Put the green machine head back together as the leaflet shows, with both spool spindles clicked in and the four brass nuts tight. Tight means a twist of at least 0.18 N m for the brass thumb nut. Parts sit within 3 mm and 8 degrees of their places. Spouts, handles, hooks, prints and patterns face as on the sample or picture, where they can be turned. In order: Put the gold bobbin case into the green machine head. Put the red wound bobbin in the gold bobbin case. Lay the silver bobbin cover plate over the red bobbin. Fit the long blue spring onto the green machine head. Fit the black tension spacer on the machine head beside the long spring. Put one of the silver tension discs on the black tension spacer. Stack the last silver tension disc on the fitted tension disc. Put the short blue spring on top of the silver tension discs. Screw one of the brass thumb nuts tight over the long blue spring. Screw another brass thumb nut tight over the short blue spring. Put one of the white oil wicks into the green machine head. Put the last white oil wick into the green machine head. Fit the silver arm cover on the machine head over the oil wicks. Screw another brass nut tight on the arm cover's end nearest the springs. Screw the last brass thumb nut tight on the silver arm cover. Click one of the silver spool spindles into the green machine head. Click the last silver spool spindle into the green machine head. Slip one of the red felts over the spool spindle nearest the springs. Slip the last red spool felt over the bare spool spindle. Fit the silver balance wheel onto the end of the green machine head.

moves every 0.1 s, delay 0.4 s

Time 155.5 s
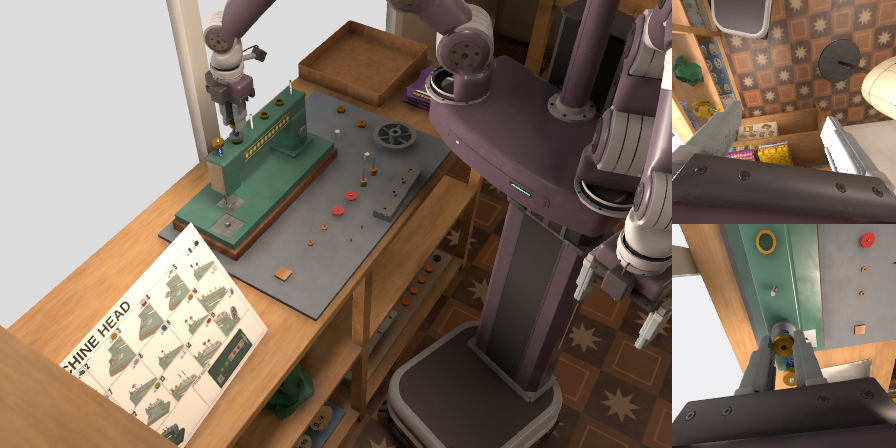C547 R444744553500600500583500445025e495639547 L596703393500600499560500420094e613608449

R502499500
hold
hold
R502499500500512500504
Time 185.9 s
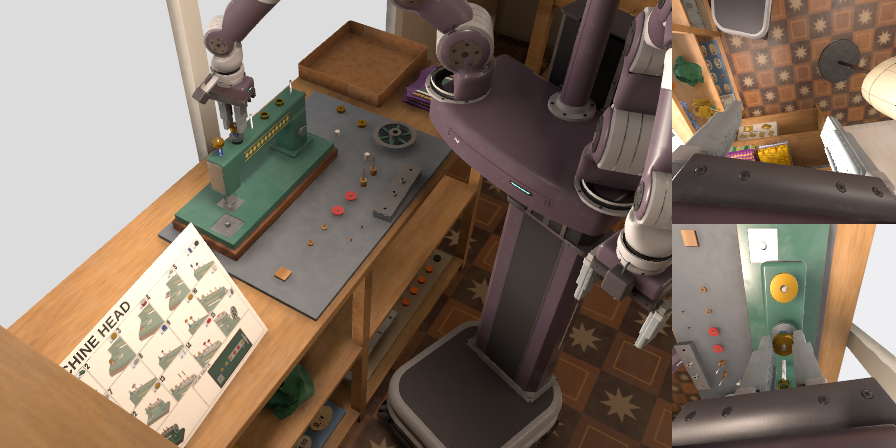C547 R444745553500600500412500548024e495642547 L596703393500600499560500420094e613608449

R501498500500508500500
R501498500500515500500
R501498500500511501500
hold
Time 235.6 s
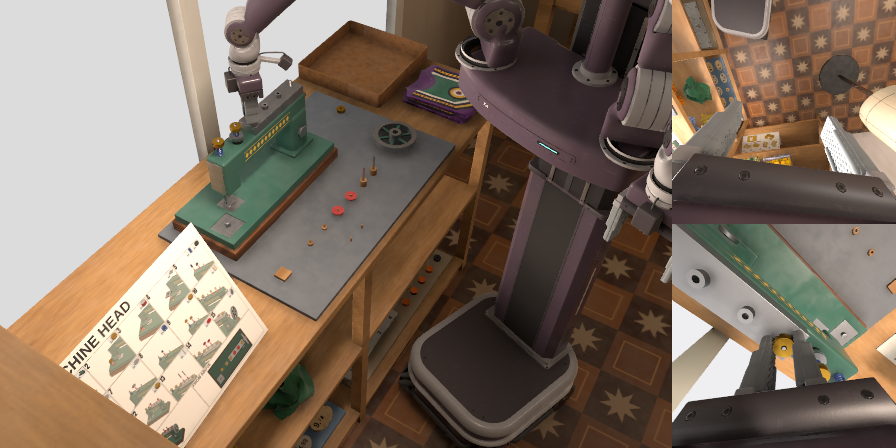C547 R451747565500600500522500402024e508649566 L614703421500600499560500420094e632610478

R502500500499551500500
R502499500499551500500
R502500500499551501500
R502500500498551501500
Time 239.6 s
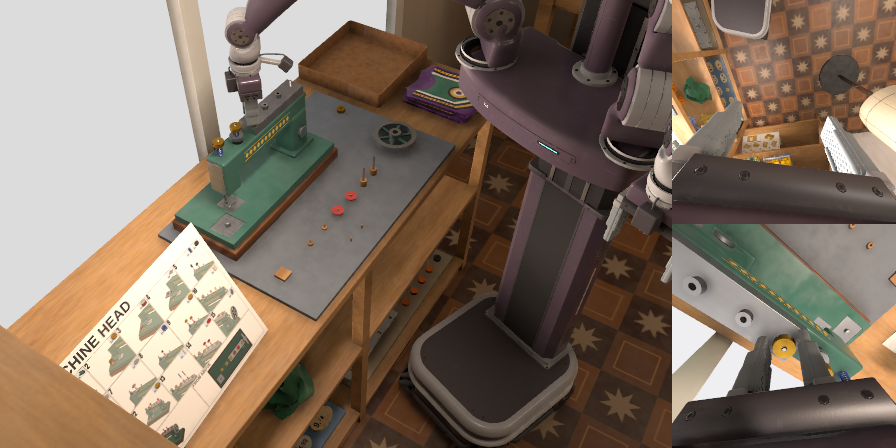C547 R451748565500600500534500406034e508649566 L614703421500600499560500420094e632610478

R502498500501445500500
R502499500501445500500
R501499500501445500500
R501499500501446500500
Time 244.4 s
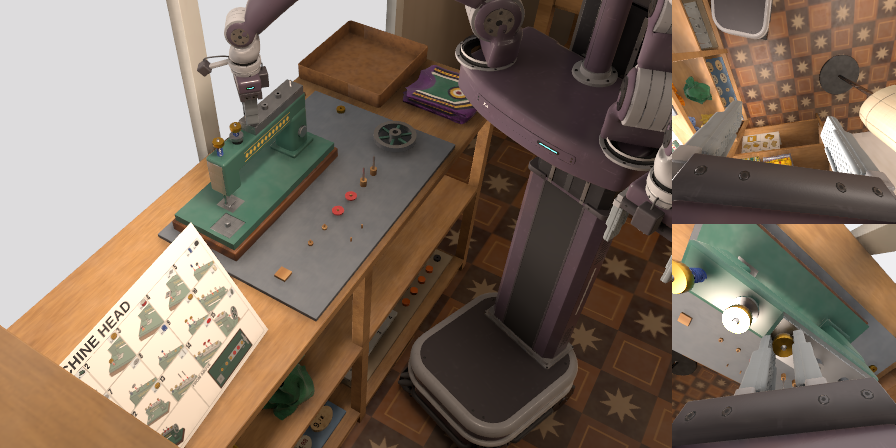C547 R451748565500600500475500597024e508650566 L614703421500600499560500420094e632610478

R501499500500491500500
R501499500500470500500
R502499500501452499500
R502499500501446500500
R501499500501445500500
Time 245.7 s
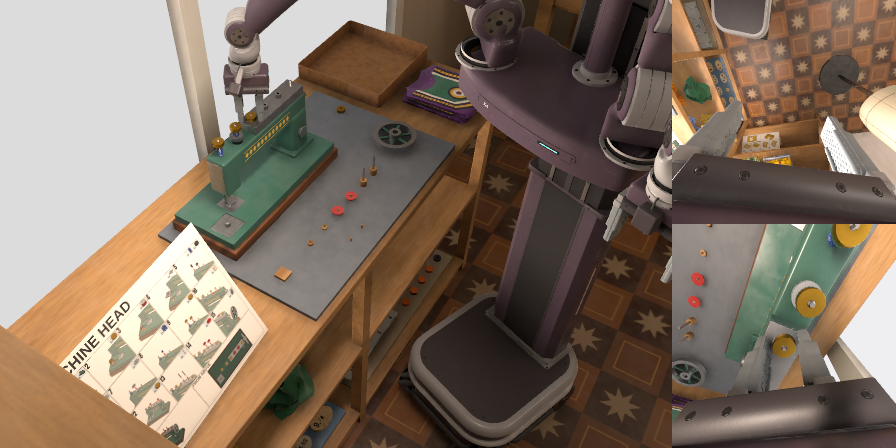C547 R451748565500600500400500496034e508650566 L614703421500600499560500420094e632610478

R501499500501445499500
R502499500501445499500
R502499500500445500500
R501499500500446500500
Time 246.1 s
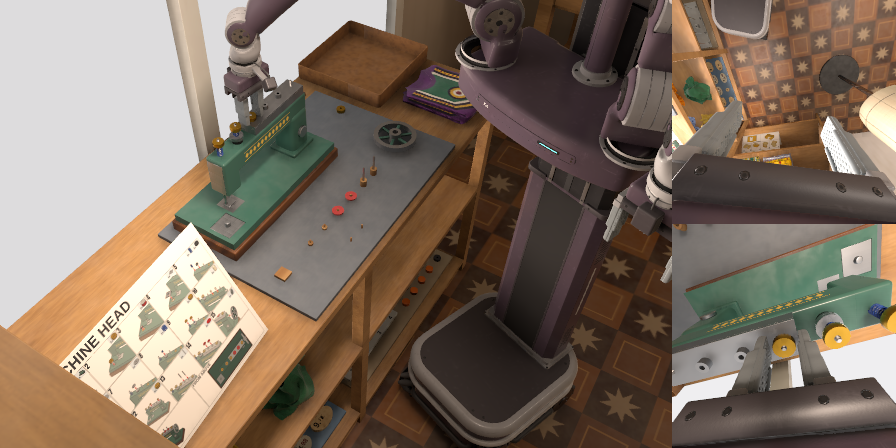C547 R451748565499600500436500423034e508650566 L614703421500600499560500420094e632610478

R501499500501446500500
R501499500501445500500
R502499500501445500500
R502498500501445500500
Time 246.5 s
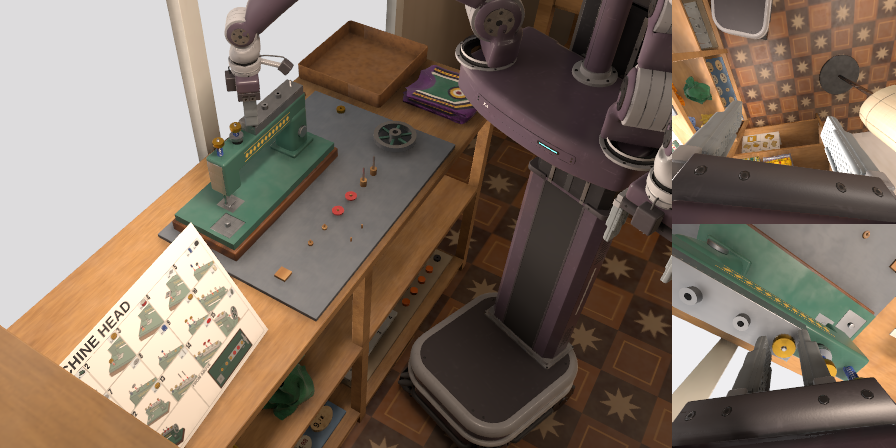C547 R451748565500600500514500401034e508650566 L614703421500600499560500420094e632610478

R501498500501445500500
R501499500501445500500
R501499500501446500500
R501499500501446500500
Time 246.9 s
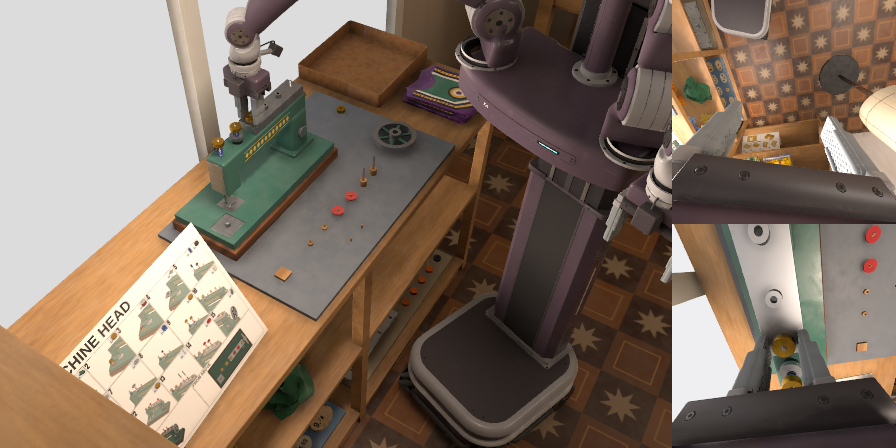C547 R451748565499600500588500453034e508650566 L614703421500600499560500420094e632610478

R501499501501445500500
R502499501501454500500
R502499500500475500500
hold
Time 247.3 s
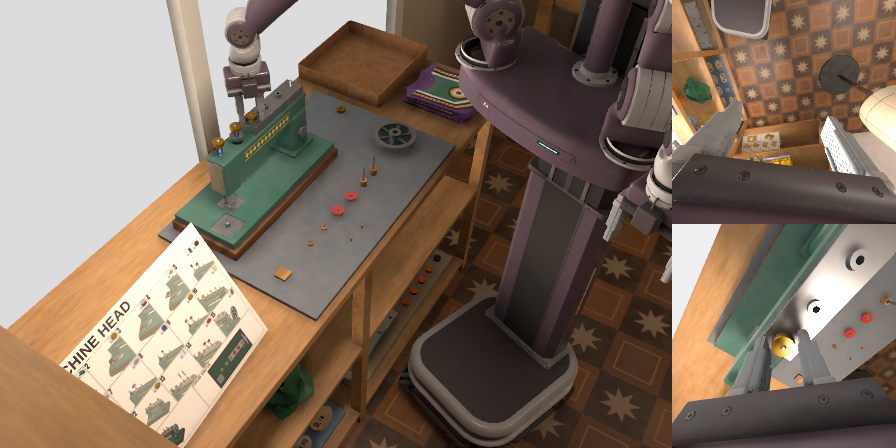C547 R451748565499600500594500534034e508650566 L614703421500600499560500420094e632610478

hold
R501499500500501500477
hold
hold
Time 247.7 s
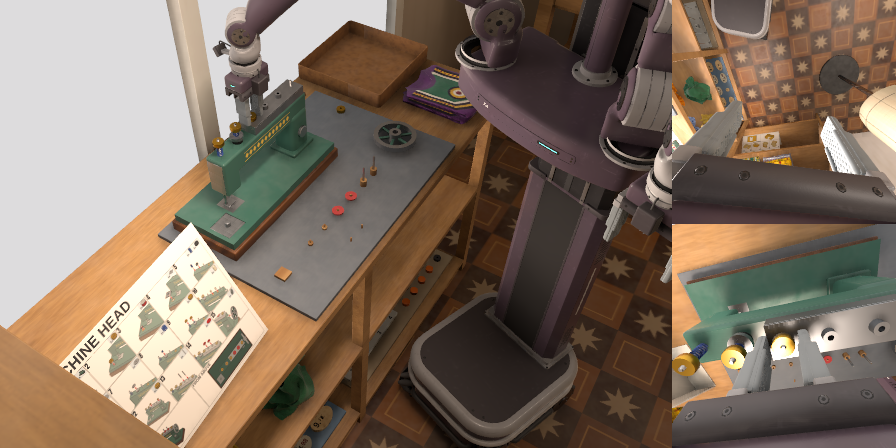C547 R451748565499600500555500583034e508650566 L614703421500600499560500420094e632610478

hold
hold
hold
hold
hold
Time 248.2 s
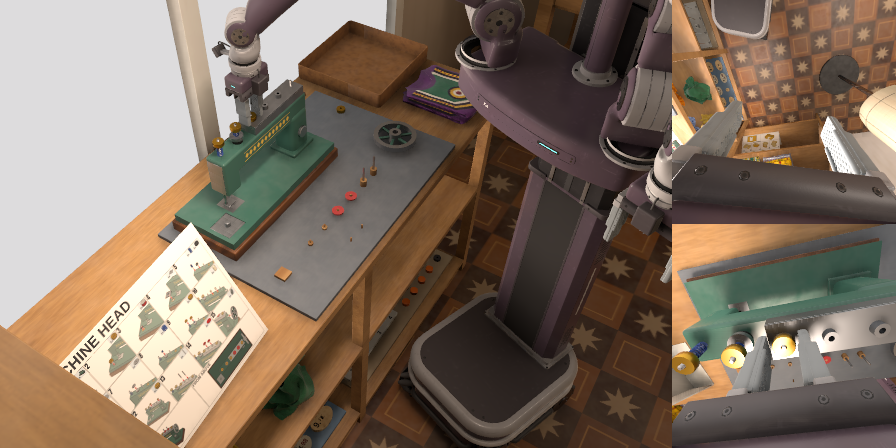C547 R451748565500600500555500583034e508650566 L614703421500600499560500420094e632610478

R501498501500508500495
R501498501500530500500
R501498501499548501500
R501498501499554501500
R501498501499555500500
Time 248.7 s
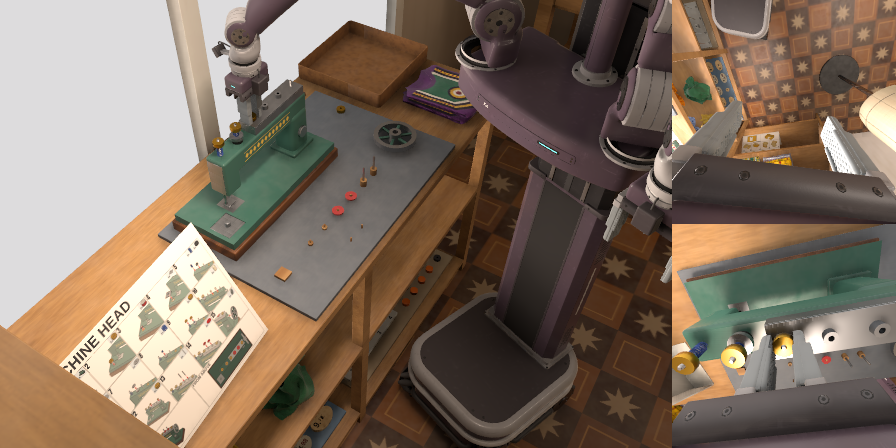C547 R451748565500600500556500583023e508650566 L614703421500600499560500420094e632610478

R501498501499555501500
R502498501499555501500
R502498501499555500500
R502498501500554500500
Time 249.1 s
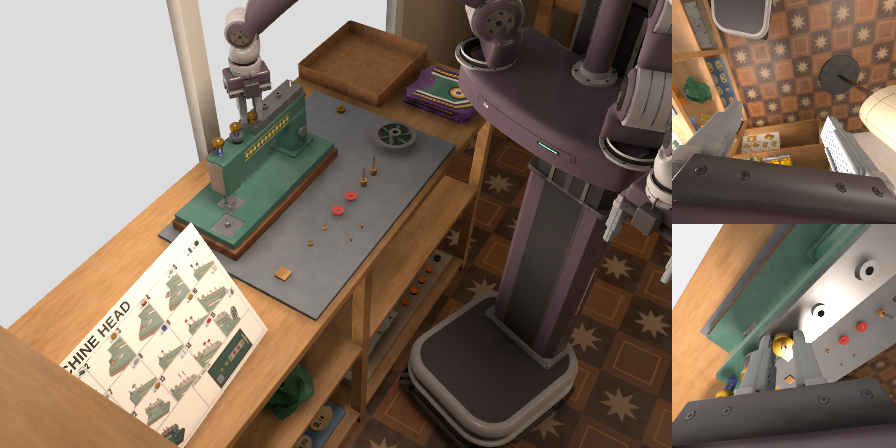C547 R451748565500600500596500526024e508650566 L614703421500600500560500420094e632610478

R502498501500554500500
R502498501499555500500
R502498501499555501500
R502498500499555501500e498496500 Le500501499
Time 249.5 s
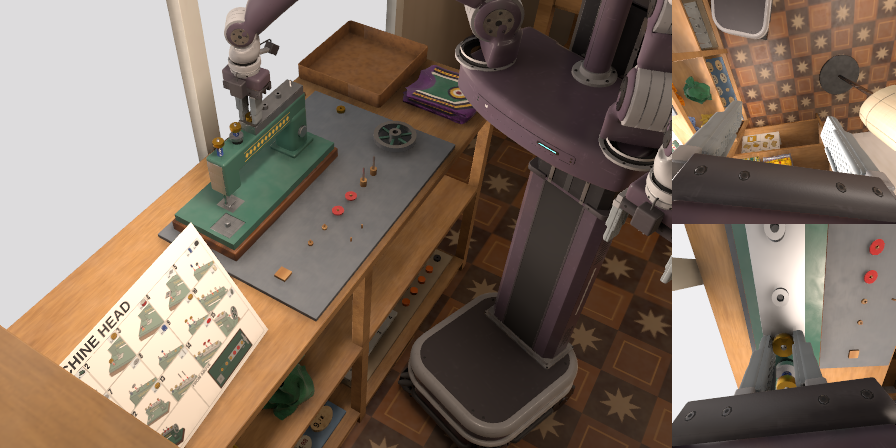C547 R451748565500600500584500446024e508650566 L614703421500600499560500420094e632610478

R503498500499555500500
R503498500499555500500
R503498500499555500500
R502498500498555501500
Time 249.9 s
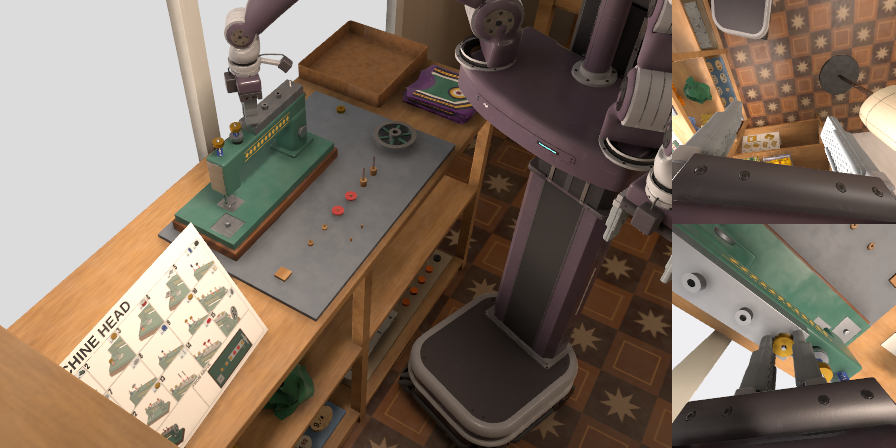C547 R451748565499600500516500401024e508650566 L614703421500600500560500420094e632610478

R502498500498555501500
R502498500499555501500
R502498500499555501500
R502498500499554501500
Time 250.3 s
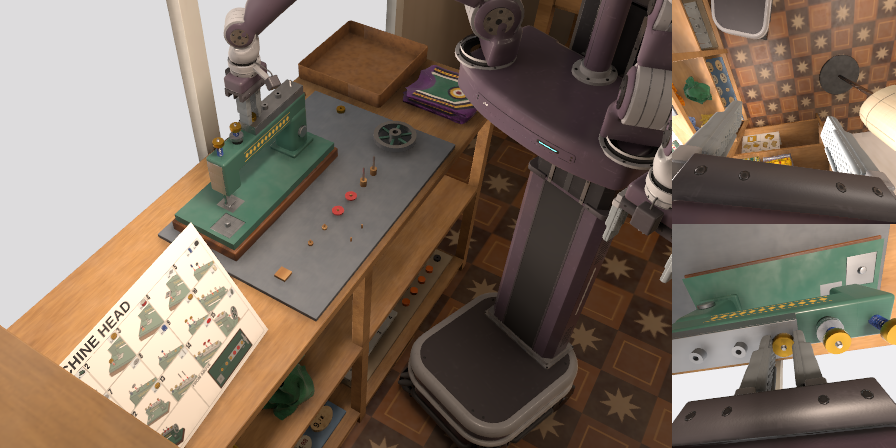C547 R451748565500600501437500422024e508649565 L614703421500600499560500420094e632610478

R502498499499554501500
R502498499499555501500
R502498499499555501500
R501498500499555501500
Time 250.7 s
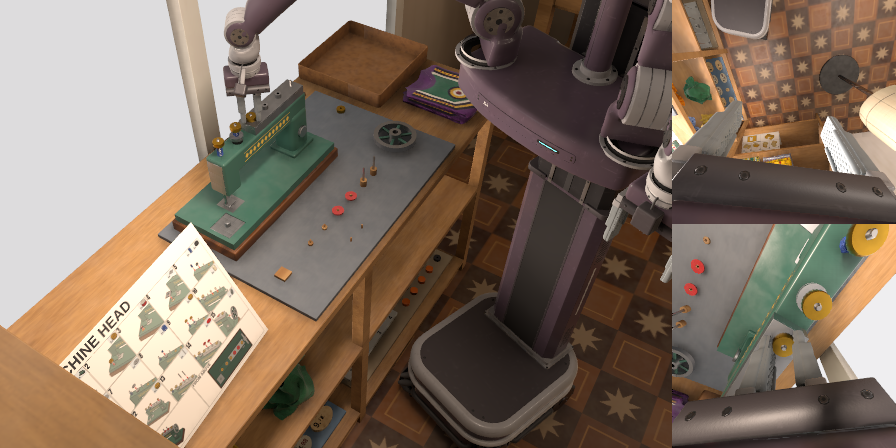C547 R451748565500600500401500484024e508649566 L614703421500600499560500420094e632610478

R501498500499555501500
R501498500499546501500
R501498500500525500500
R501498500500507500500
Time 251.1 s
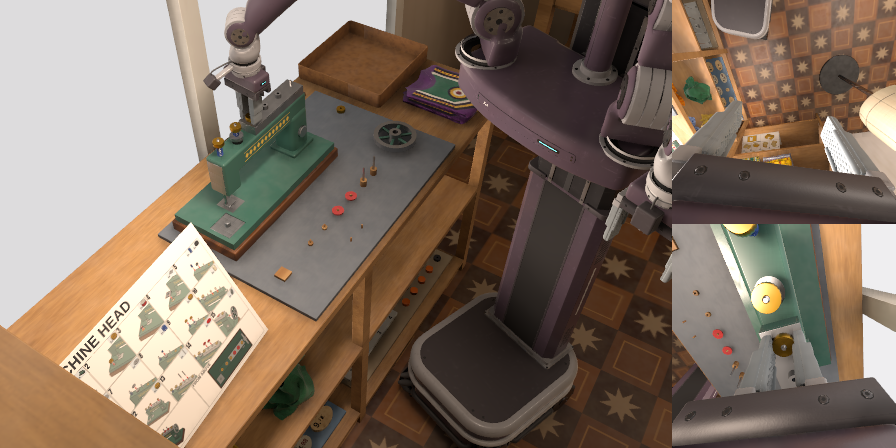C547 R451748565500600500429500570024e508649566 L614703421500600499560500420094e632610478

hold
hold
hold
R501498500500500500510
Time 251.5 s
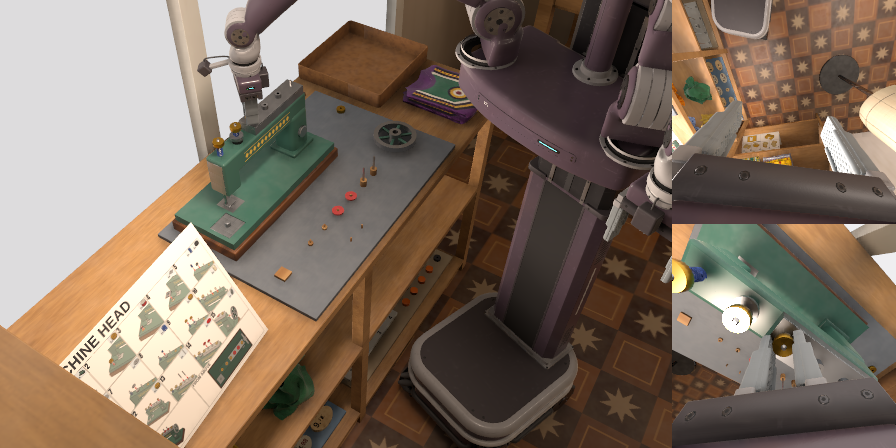C547 R451748565500600500474500597024e508650566 L614703421500600499560500420094e632610478

hold
R502499500500498500500
R502499500500481500500
R502499500500459500500
R502499500501448500500
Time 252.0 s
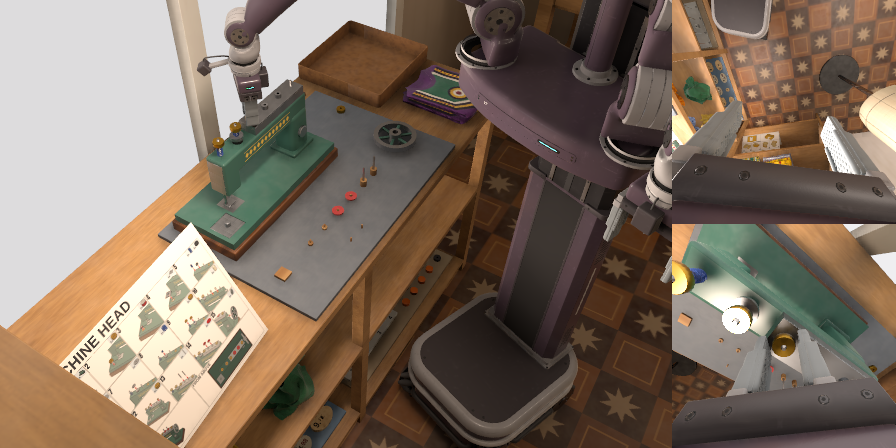C547 R451748565500600500475500597034e508650566 L614703421500600499560500420094e632610478

R501499500501445500500
R501499500500445500500
R501499501500445500500
R502499501501445500500
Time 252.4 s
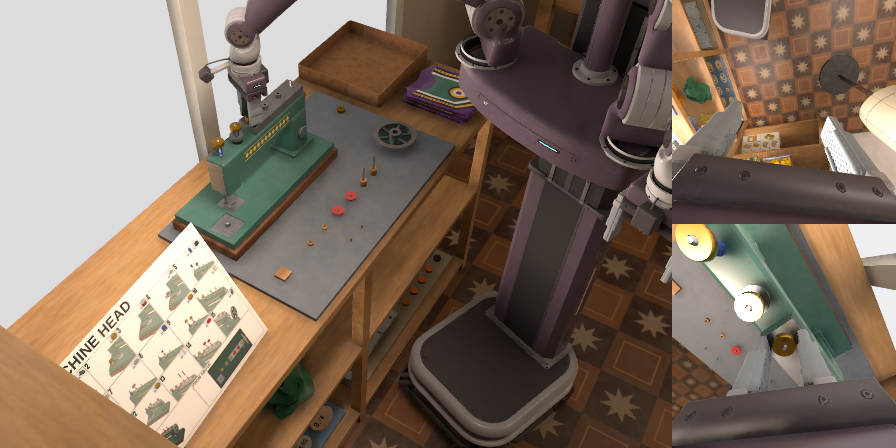C547 R451748565500600500438500579034e508649566 L614703421500600499560500420094e632610478

R502499500501446500500
R501499500501446499500
R501498500501445499500
R501499500501445500500
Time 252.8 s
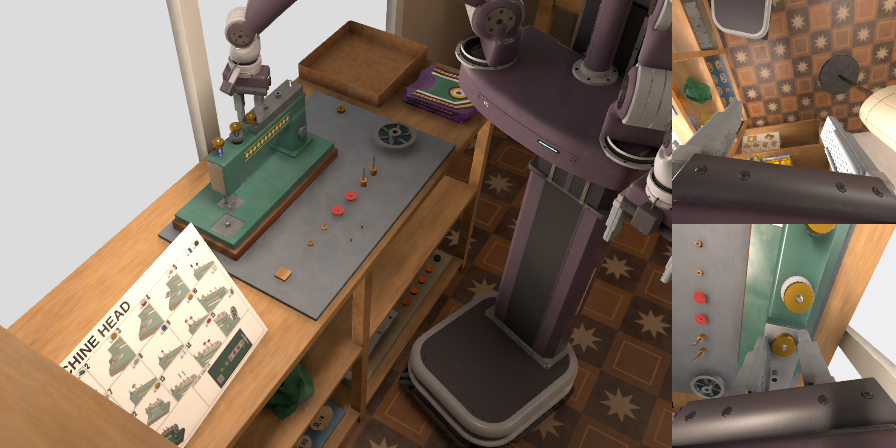C547 R451748565499600500401499517034e508649566 L614703421500600499560500420094e632610478

R501499500501445500500
R502499500501445500500
R502499500500445500500
R501499500501445499500
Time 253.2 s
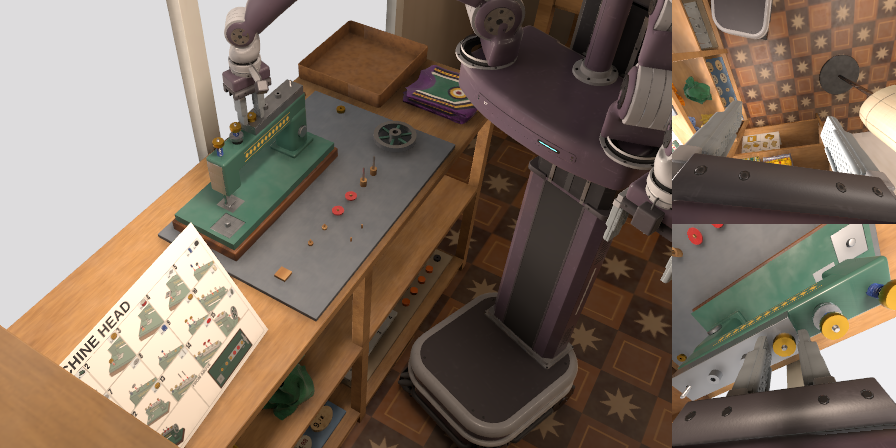C547 R451748565500600500428500430034e508650566 L614703421500600499560500420094e632610478

R501498500501445500500
R501499500501446500500
R501499501501446500500
R501499500501445500500
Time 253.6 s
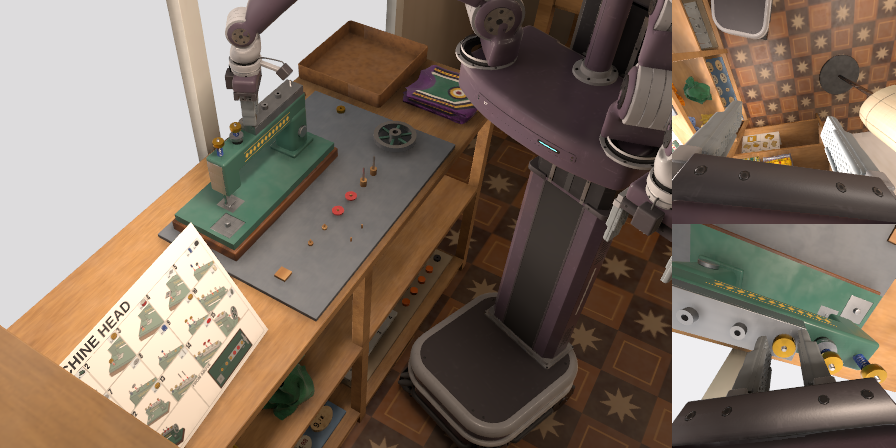C547 R451748565499600500504500400034e508649566 L614703421500600499560500420094e632610478

R501498500501445500500
R502498500501445500500
R502499500501445500500
R501499500501446500500
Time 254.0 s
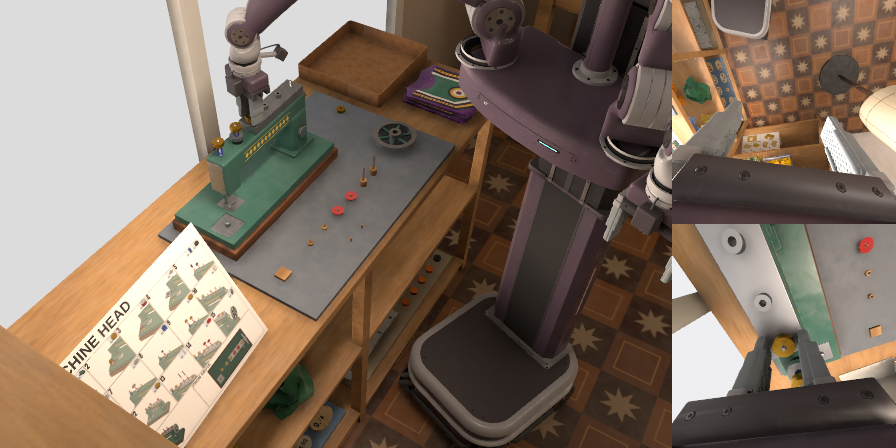C547 R451748565499600500570500428034e508649566 L614703421500600499560500420094e632610478

R501499500501446499500
R501499501501445499500
R501499501500447500500
R501499500500464500500
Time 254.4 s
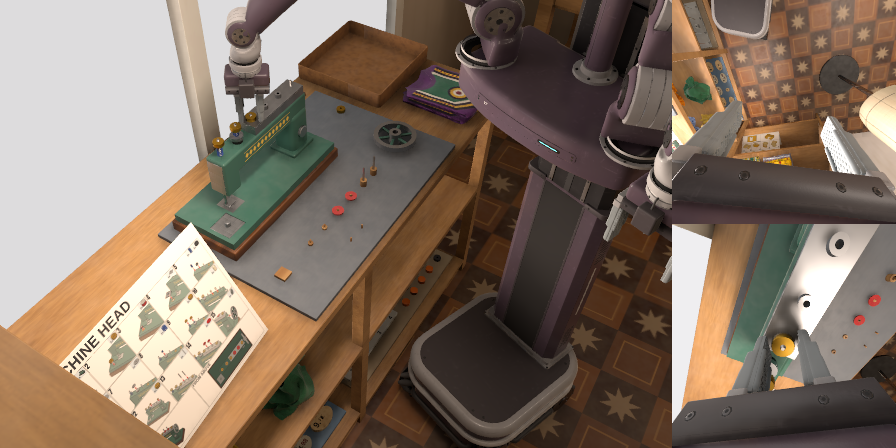C547 R451748565499600500600501504034e508649566 L614703421500600499560500420094e632610478

R501499500500486501500
hold
R502498500500500500477
hold
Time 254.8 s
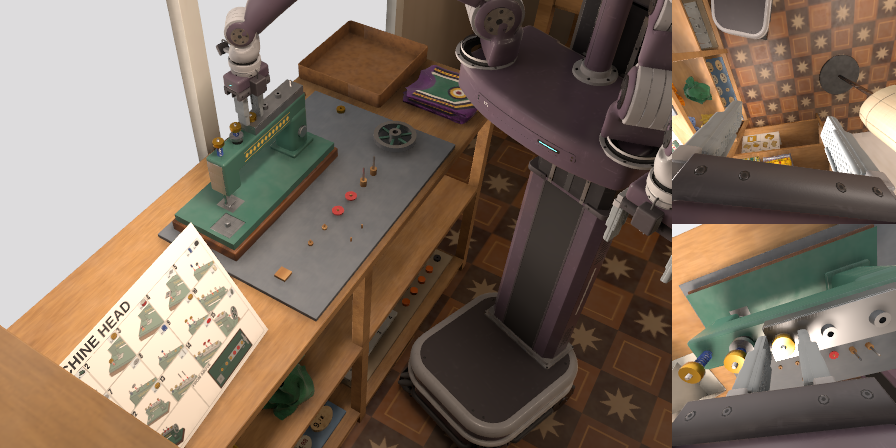C547 R451748565500600500560500580034e508650566 L614703421500600499560500420094e632610478

hold
hold
R501499500500502500495
R501499500500519500500
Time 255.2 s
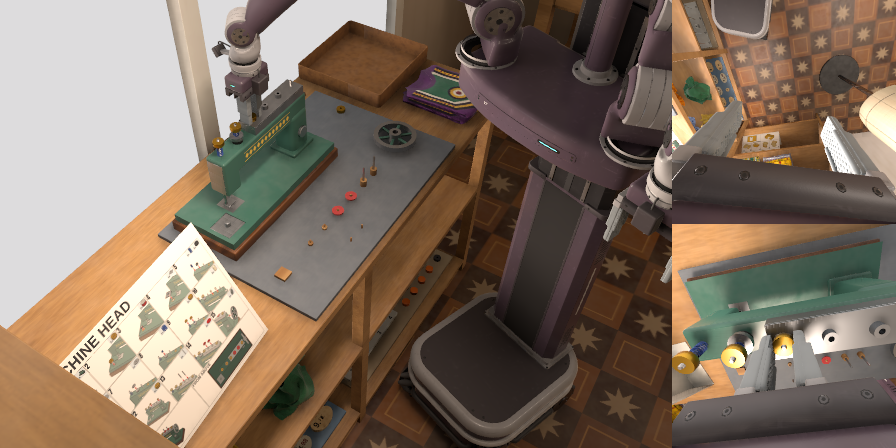C547 R451748565499600500555501584024e508650566 L614703421500600499560500420094e632610478

R501499500500541500500
R501499500499552500500
R502499500499554501500
R502499501499555501500
R502498501499555500500
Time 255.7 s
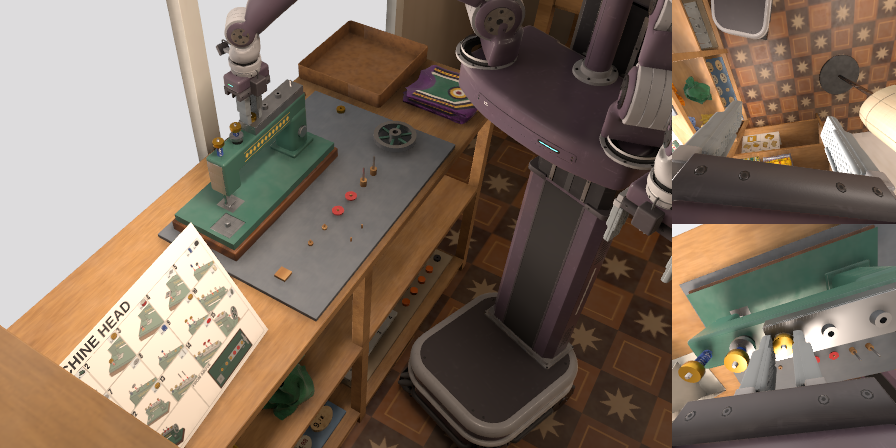C547 R451748565500600500571500570024e508650566 L614703421500600499560500420094e632610478

R502498501499555500500
R502498500499555500500
R502498500499555500500
R502498500499555501500
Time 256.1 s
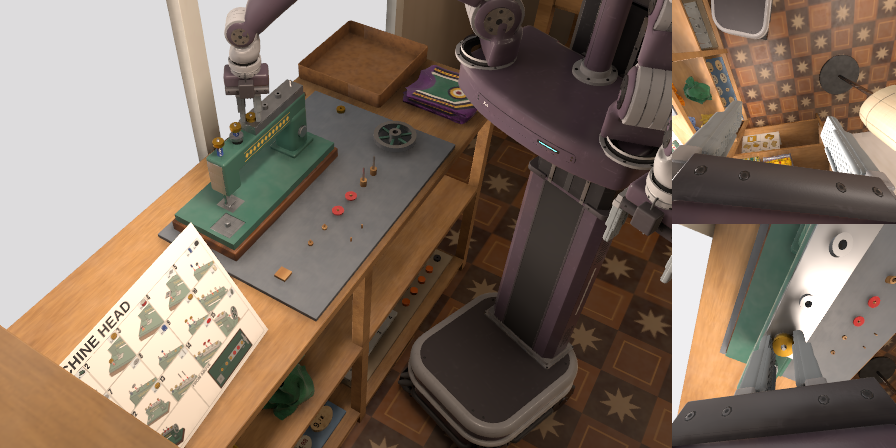C547 R451748565499600500600501506024e508649566 L614703421500600499560500420094e632610478

R502498500499554501500
R502498500499554500500
R502498500499555500500
R502498500499555500500
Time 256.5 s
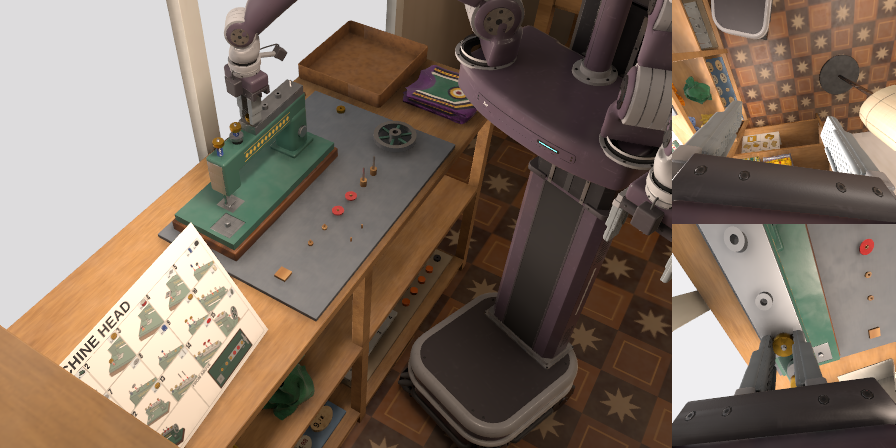C547 R451748565500600500571500429024e508650566 L614703421500600499560500420094e632610478

R502498500498555501500
R502498500498555501500
R502498500499555501500
R502498500499555501500
